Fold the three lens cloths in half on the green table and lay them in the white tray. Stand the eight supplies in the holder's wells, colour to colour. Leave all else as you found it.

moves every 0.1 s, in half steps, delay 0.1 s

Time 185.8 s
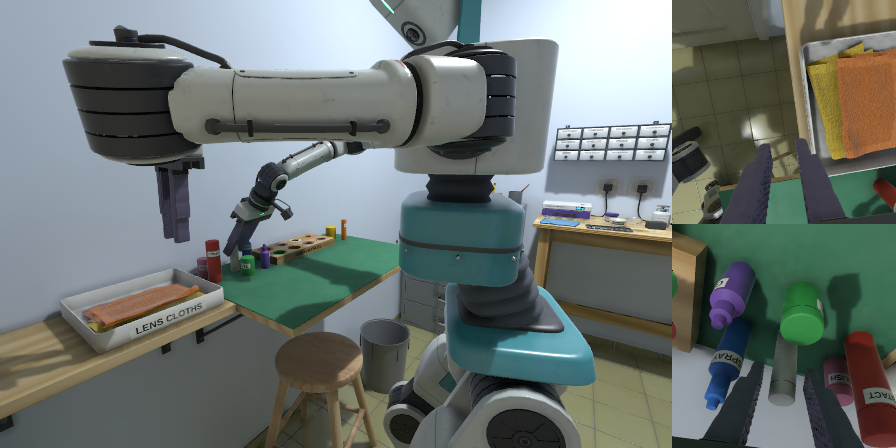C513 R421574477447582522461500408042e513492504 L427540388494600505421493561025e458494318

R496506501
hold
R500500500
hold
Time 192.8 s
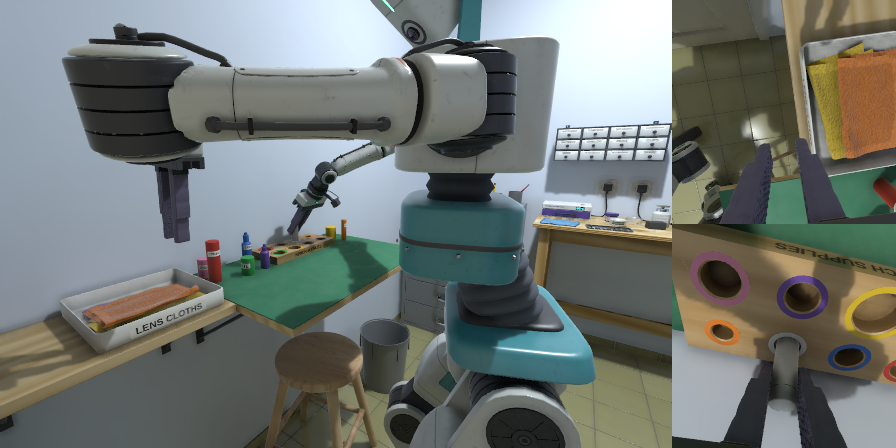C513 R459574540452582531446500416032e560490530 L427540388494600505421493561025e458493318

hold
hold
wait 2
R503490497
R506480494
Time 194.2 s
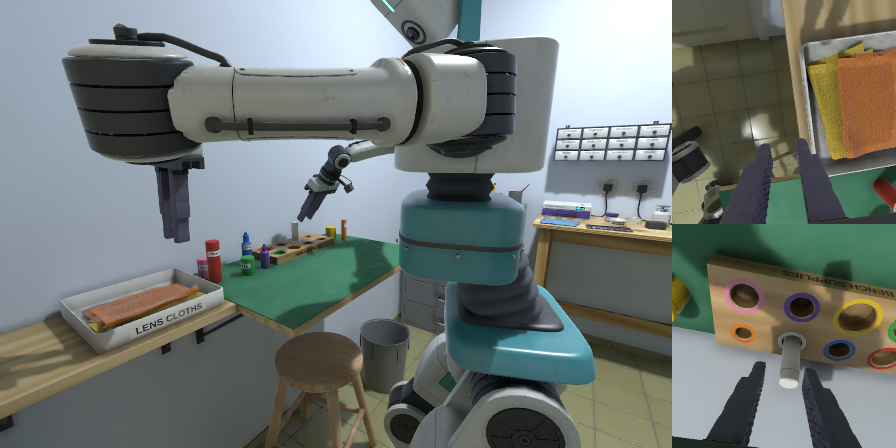C513 R474560536453582534442500419039e578489531 L427541388495600505421493561025e458493318

R591490528497510499500
R591492534498512501500
R582496539500512500500
R571502544501512497500
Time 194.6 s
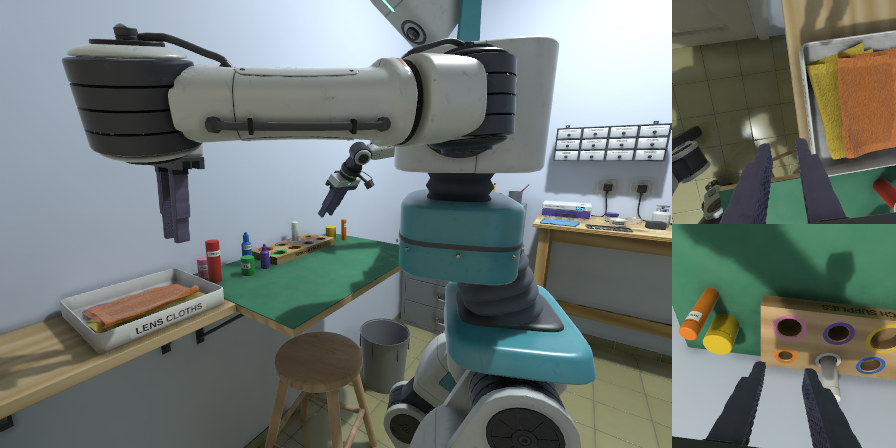C513 R492557542455582536436499423039e593492528 L427540388494600505421493561025e458493318

R566512550499512498500e558522473
R566518556500512500500e557520473
R559524553500512500500e545512477
R550528545500512500500e530508482
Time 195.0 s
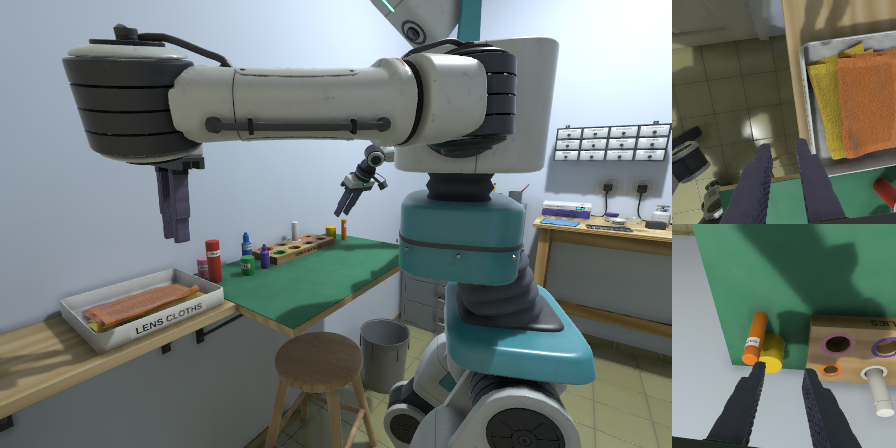C513 R506560553459582540430500429039e607496522 L427541388494600505421493561025e458494318

R527530531500508500500e512506492
R511532520
R493536517502502499500
R485538519
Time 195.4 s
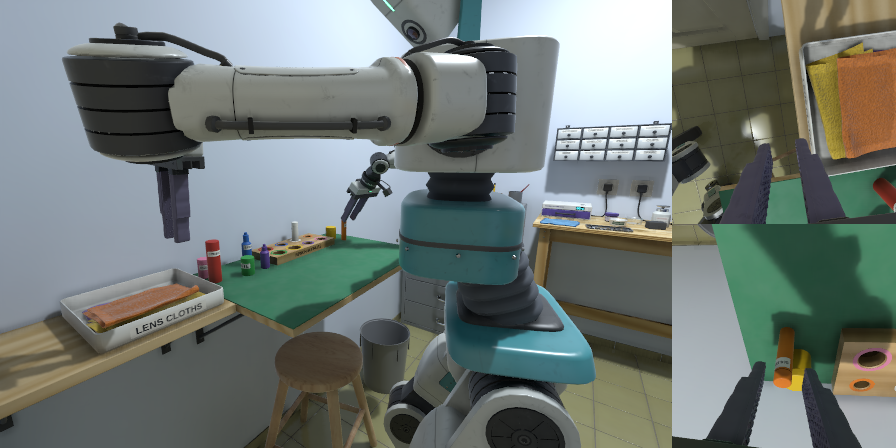C513 R511567559461582542426500432039e611497520 L427540388494600505421493561025e458493318

R479536519
R481534519
R483526514
R489516510
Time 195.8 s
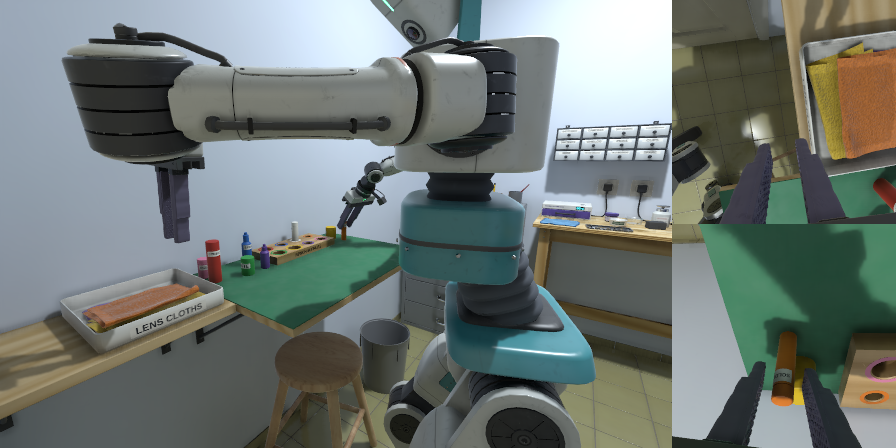C513 R507575563462582543426500433039e604495524 L427540388494600505421493561025e458493318

R493508504
hold
R500500500
hold
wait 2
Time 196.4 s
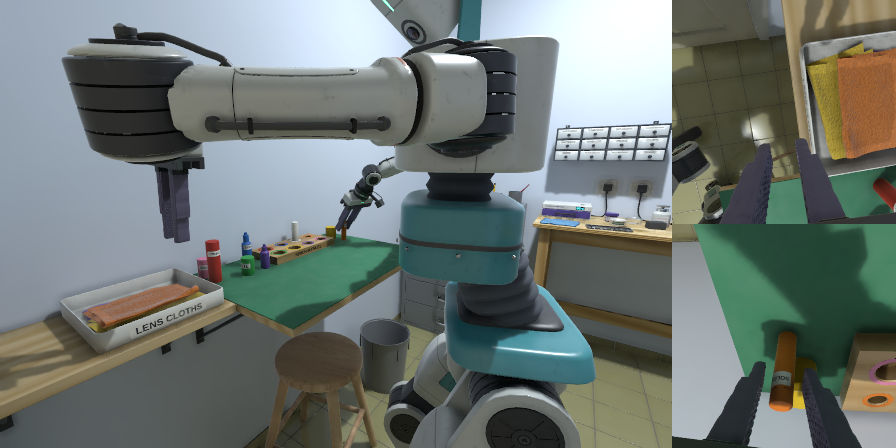C513 R506577564462582543426500433039e601494525 L427540388494600505421493561025e458493318

R500500500500500500496
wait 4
R500500500500500500496
hold
R500500500500500500496
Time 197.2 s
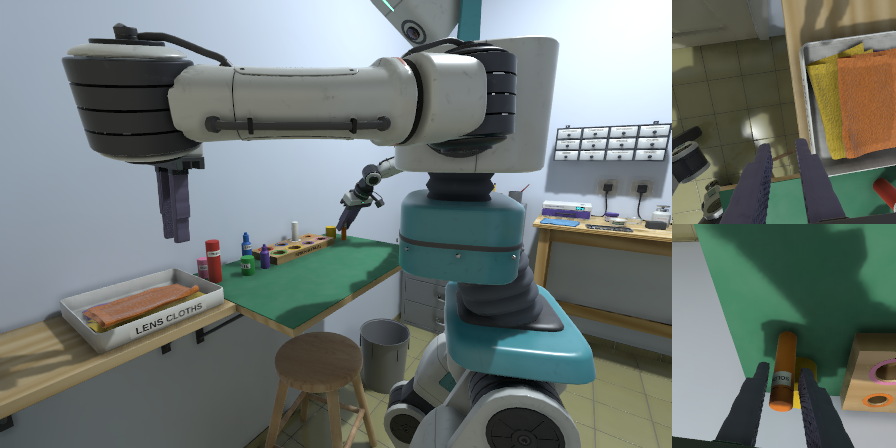C513 R506577564462582543426500433031e601494525 L427540388494600505421493561025e458493318

hold
R500500500500500500496
hold
R500500500500500500496
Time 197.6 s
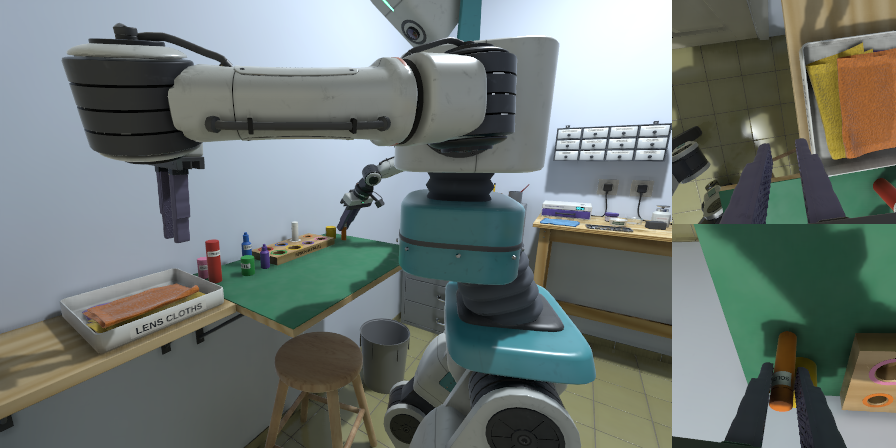C513 R506577564462582543426500433023e601494525 L427540388494600505421493561025e458493318

hold
R500500500500500500496
hold
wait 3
R500490500
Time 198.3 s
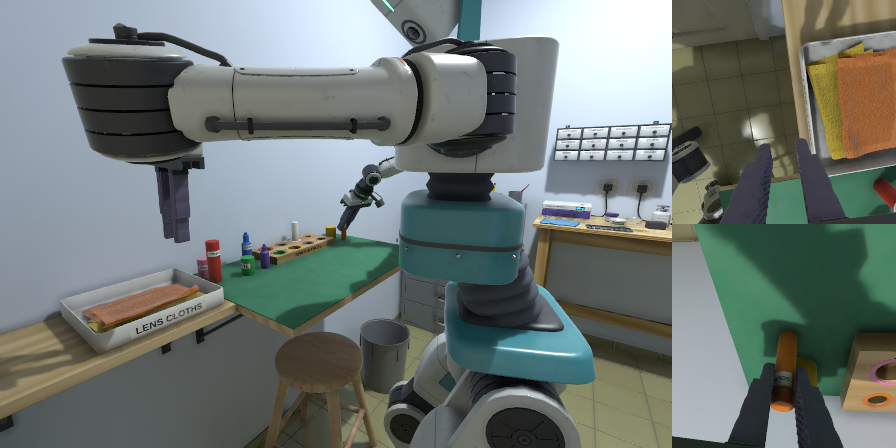C513 R506577564462582543426500433020e601494525 L427540388494600505421493561025e458493318

R500480500
R499470498
R497462497
R491458492
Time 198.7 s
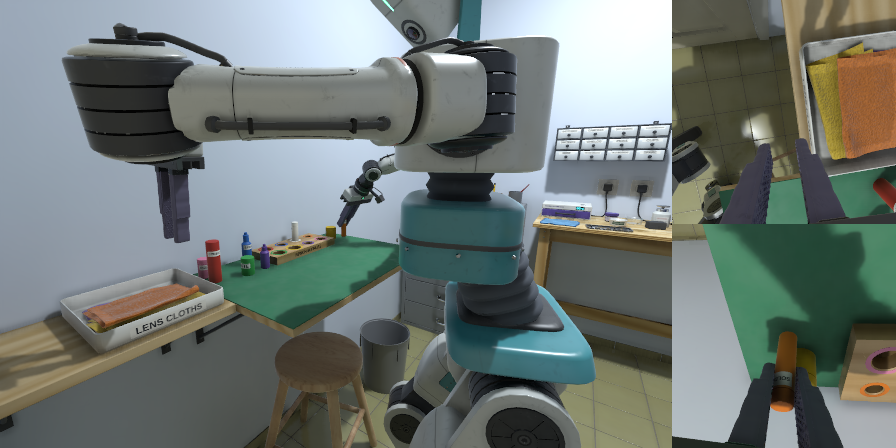C513 R506572564462582543426500433020e602494524 L427540388494600505421493561025e458493318

R481458487500498500500
R464462478500496500500
R446470469500494500500
R436484470500494500500
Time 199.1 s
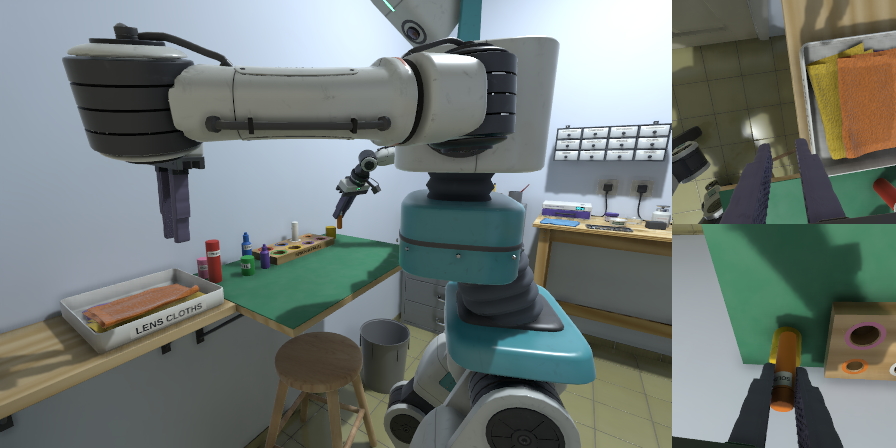C513 R500563560461582542427500431020e601494525 L427540388494600505421493561025e458493318

R432496478500492500500
R424500485500492500500
R419502490500492500500
R424502493500492500500
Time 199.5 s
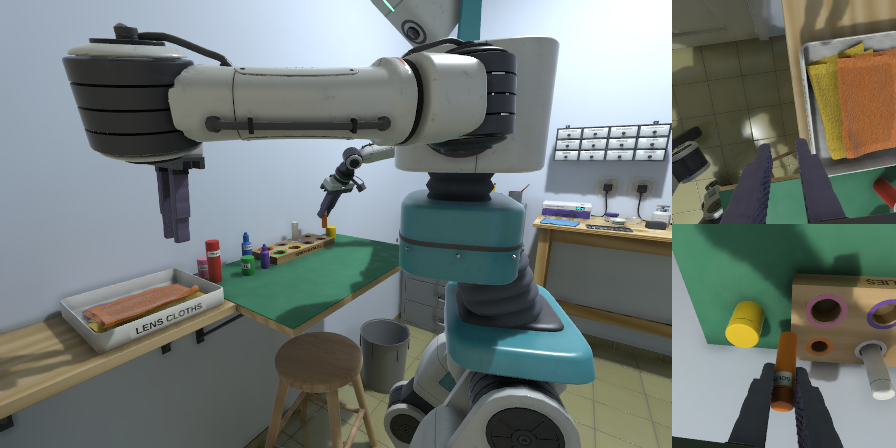C513 R482562555459582539432500427020e583490530 L427540388494600504421493561025e458493318

R436504495501492502500e440484504
R451514497501492502500
R466522498
R483526499500498500500
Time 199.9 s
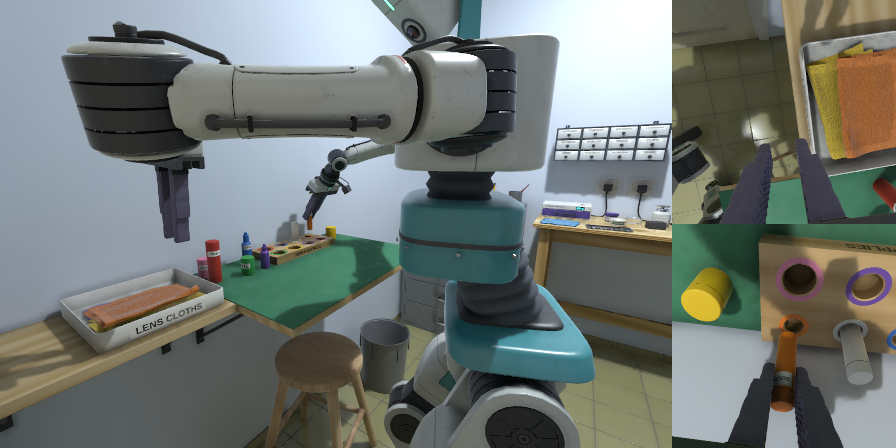C513 R471564555456582537435500424020e574488531 L427540388494600505421493561025e458493318

R496520499500498500500
R500514500
R502510499
hold
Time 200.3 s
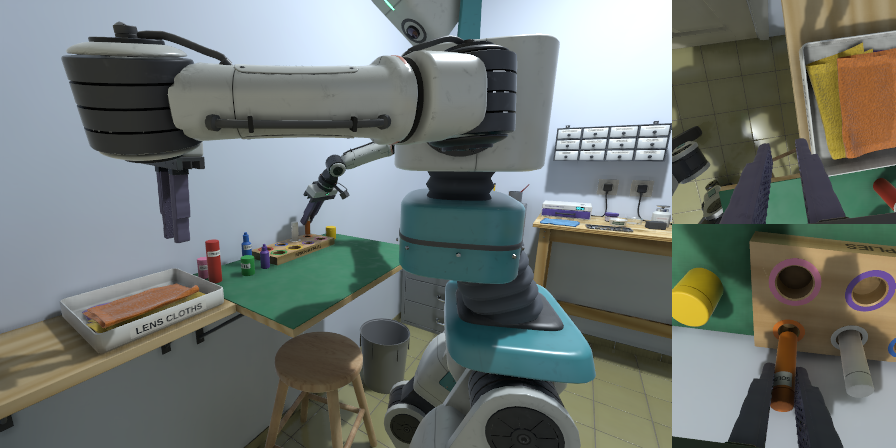C513 R470568555456582537436500423020e571488531 L427540388494600505421493561025e458493318

hold
R500500500
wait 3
R500502500
R500506500
R500508500
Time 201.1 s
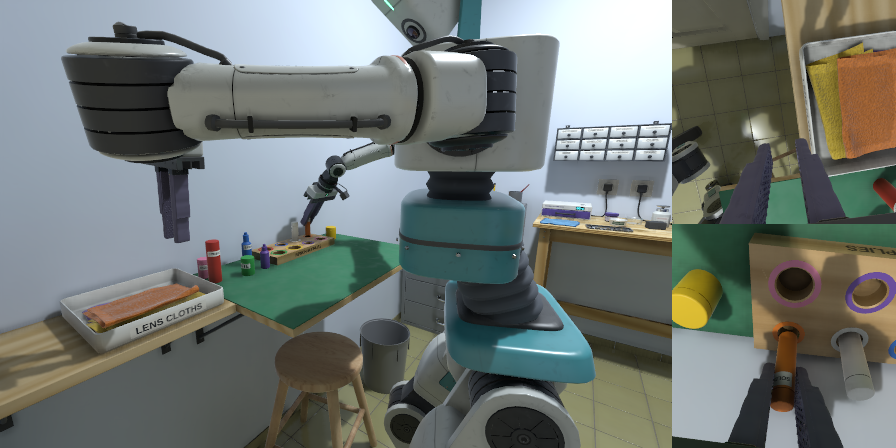C513 R470569555456582537436500423020e570489531 L427540388494600505421493561025e458493318

R502510499
R502512499
R500514500
R500514500
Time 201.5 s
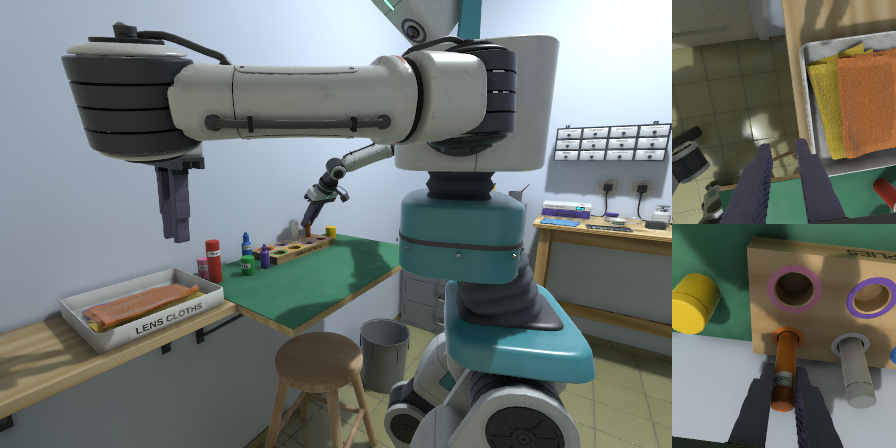C513 R470571554456582537436500423020e570489531 L427540388494600505421493561025e458493318

R500514500
R500514500
R500510500
R501506502
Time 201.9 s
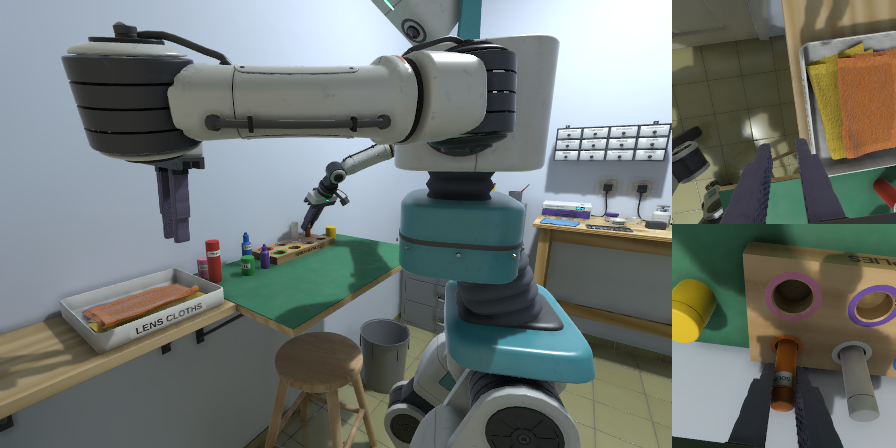C513 R470574554456582537436500423020e569490531 L427540388494600505421493561025e458493318

R500504500
R500502500
hold
hold
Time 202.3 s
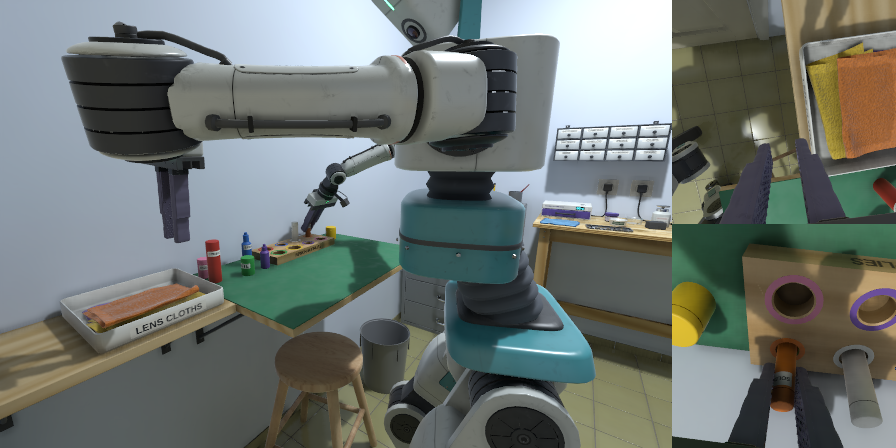C513 R470575555456582537436500423020e569490531 L427540388494600505421493561025e458493318

R500500500500500500516
hold
hold
hold
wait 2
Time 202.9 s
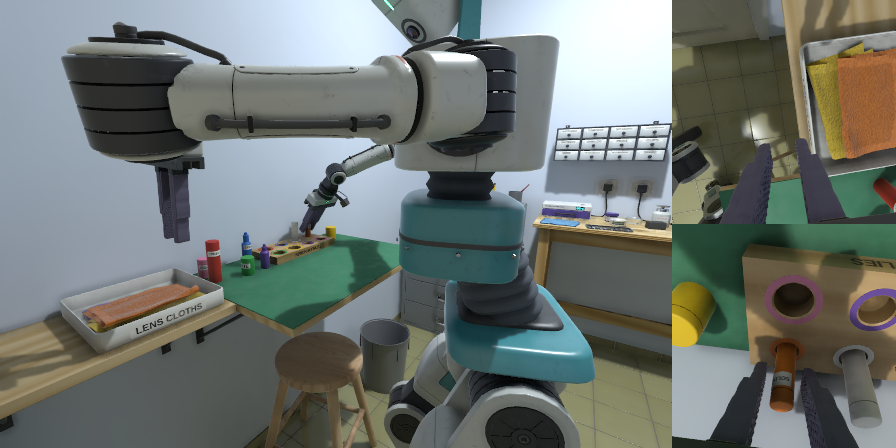C513 R470575555456582537436500423036e569490531 L427540388494600505421493561025e458493318

hold
hold
hold
hold
R503490497500500500524
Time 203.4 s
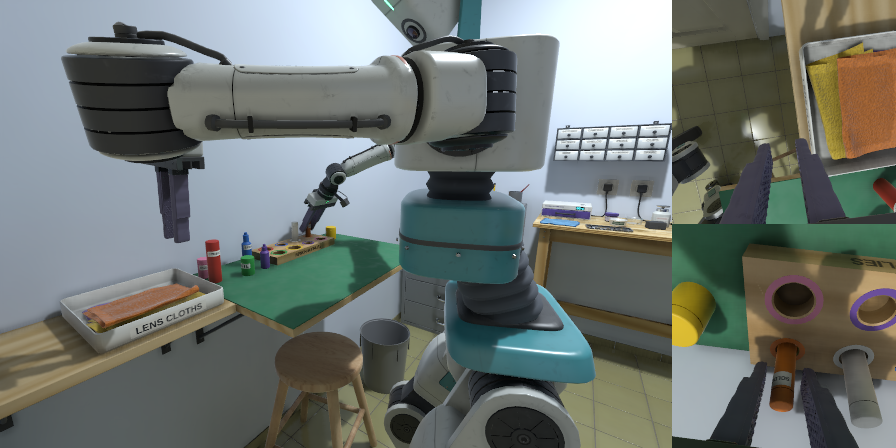C513 R470575555456582537436500423036e569490531 L427540388494600505421493561025e458493318

R508480491
R513468487
R516460484
R520456483
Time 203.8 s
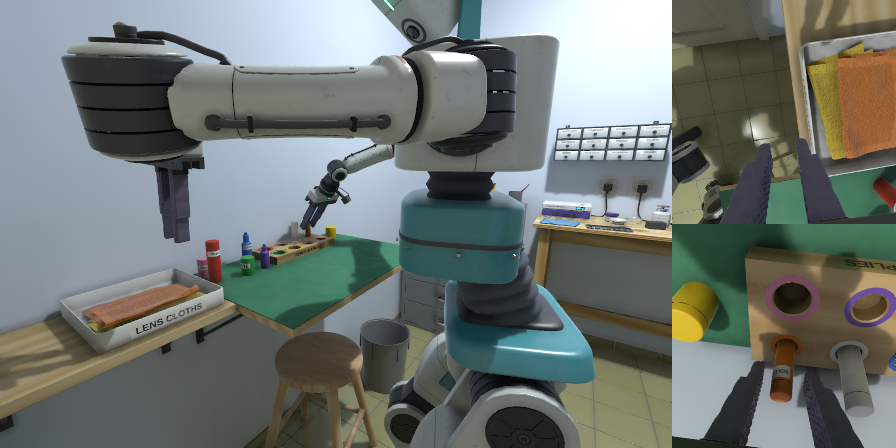C513 R472571553456582537436500423052e572490531 L427540388494600505421493561025e458493318

R524460482
R529470485498502501500
R536480488498504501500
R554488506500506500500
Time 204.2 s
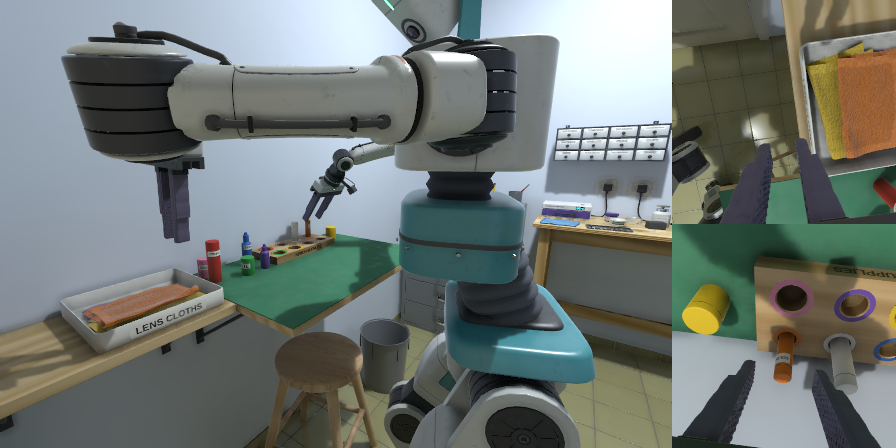C513 R477563549456582537436500423060e579489530 L427540388494600505421493561025e458493318

R571492524500508500500
R582494539499510498500
R579494544499508498500e572520475
R558500538500508500500e554522478
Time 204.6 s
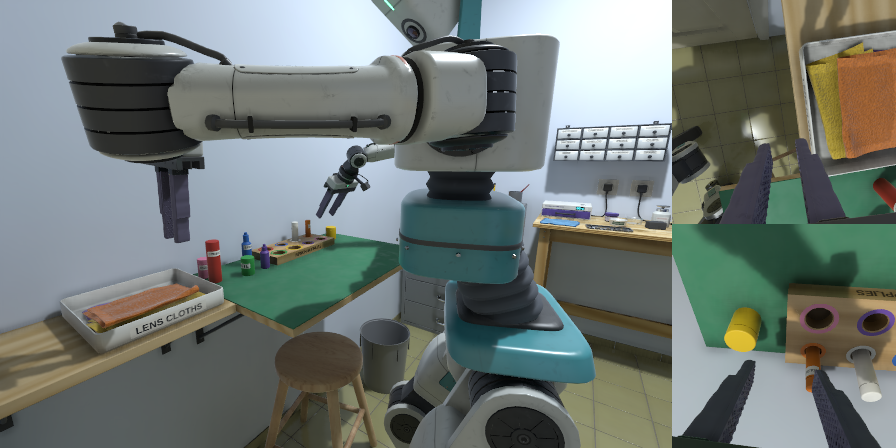C513 R493560555459582540431500428060e597493526 L427540388494600505421493561025e458493318

R535508531500506500500
R511528528
R494548527
R483558526
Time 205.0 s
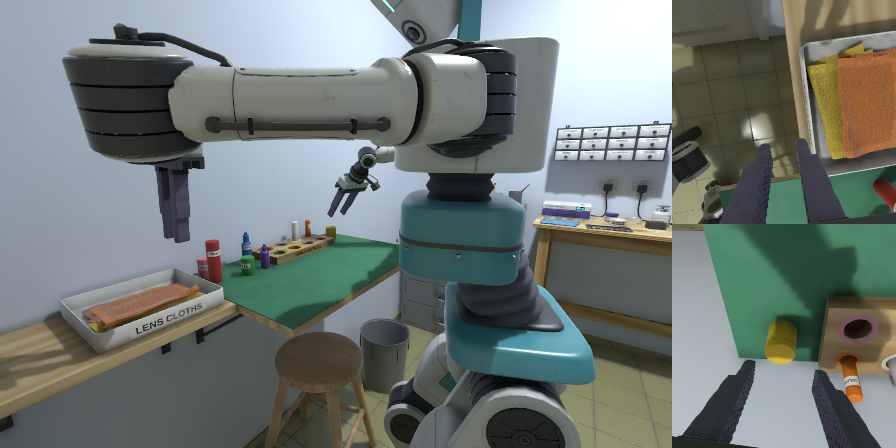C513 R500563561460582541429500430060e601494525 L427540388494600505421493561025e458493318

R481558525
R482550523
R485540519
R486532515
